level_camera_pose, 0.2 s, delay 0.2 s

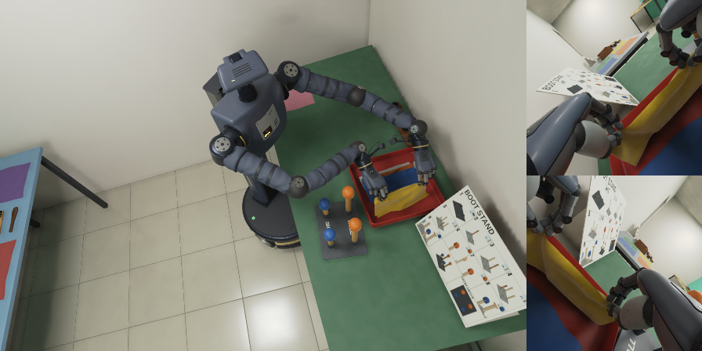R 208 1380 680, 8 94 -32, 44 -32 -84, 0, tips 17 49 121, 23 62 125, 6 63 124, -10 43 56, -22 42 51. L 381 1370 721, 8 94 -32, 0 32 95, 0, tips 15 -42 122, 23 -56 125, 6 -55 123, -10 -43 56, -22 -41 51. Base. Camera 1489, -18 84 51, 98 21 0
R552845420508594468544468416000t500500500i500500500m500500500r500500500l500500500 L595842430508594468500532595000t500500500i500500500m500500500r500500500l500500500 B500500500

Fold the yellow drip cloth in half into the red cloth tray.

R551847425507595469544470416000t500507497i499495499m500496498r499500501 L594845436508595469500531595000t501490496i499506497m500504499
